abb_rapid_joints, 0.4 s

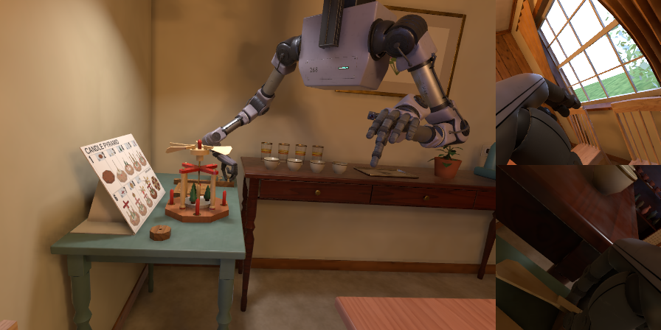R joints -27 46 85 70 -90 -154, 106 -505 42, 3 5 -100, -79 62 1, 7, tips 15 35 124, 21 56 126, 5 57 126, -11 40 66, -27 38 59. L joints -36 22 134 -29 -33 60, 388 333 342, 61 -1 -79, -77 -26 -58, 96, tips 15 12 123, 26 -105 124, 5 -106 125, -16 -106 122, -40 -102 103. Torso joints 679. Base. Camera 988 574 406, -67 -71 -20, -74 67 7
T_ROB_R: MoveAbsJ [-27.4,45.7,84.7,70.0,-90.2,-153.6], vmax, fine, tool0;
T_ROB_R: g_MoveTo 6.7;
T_ROB_R: Set_thumb [15.1,34.8,124.2];
T_ROB_R: Set_index [21.3,56.5,125.6];
T_ROB_R: Set_middle [5.0,56.6,125.5];
T_ROB_R: Set_ring [-11.3,40.3,65.6];
T_ROB_R: Set_little [-27.1,37.8,59.1];
T_ROB_L: MoveAbsJ [-35.9,22.5,133.9,-29.0,-32.5,59.5], vmax, fine, tool0;
T_ROB_L: g_MoveTo 96.0;
T_ROB_L: Set_thumb [15.0,12.0,123.1];
T_ROB_L: Set_index [25.9,-105.4,124.4];
T_ROB_L: Set_middle [5.0,-106.2,125.3];
T_ROB_L: Set_ring [-16.1,-106.3,121.7];
T_ROB_L: Set_little [-39.7,-102.0,103.2];
Set_torso [679.0];
Set_base [0.0,0.0,0.0];

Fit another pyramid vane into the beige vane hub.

T_ROB_R: MoveAbsJ [-28.7,47.4,86.3,71.7,-89.6,-152.7], vmax, fine, tool0;
T_ROB_R: g_MoveTo 0.0;
T_ROB_R: Set_thumb [16.2,50.3,119.1];
T_ROB_R: Set_index [20.8,50.0,122.3];
T_ROB_R: Set_middle [5.0,49.1,122.0];
T_ROB_R: Set_ring [-11.4,40.4,60.7];
T_ROB_R: Set_little [-27.1,37.8,55.2];
T_ROB_L: MoveAbsJ [-35.8,22.1,134.0,-28.8,-32.5,59.1], vmax, fine, tool0;
